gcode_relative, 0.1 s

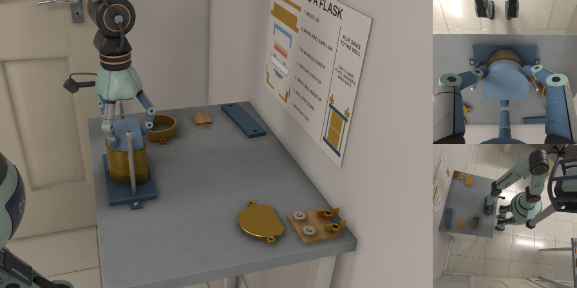R 286 52 123, 0 0 -100, 49 87 1, 67, tips 0 -41 146, 36 21 147, -36 21 146. Base. Camera 245 -788 605, 24 82 -53, 96 -27 3

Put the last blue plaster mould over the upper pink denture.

G91 G1 X-0.1 Y0.0 Z-0.5 A0.0 B0.0 C0.0 S69.2
M100 (thumb) 0.0 -16.0 3.0
M100 (index) 19.9 11.6 4.8
M100 (middle) -19.1 10.8 4.8
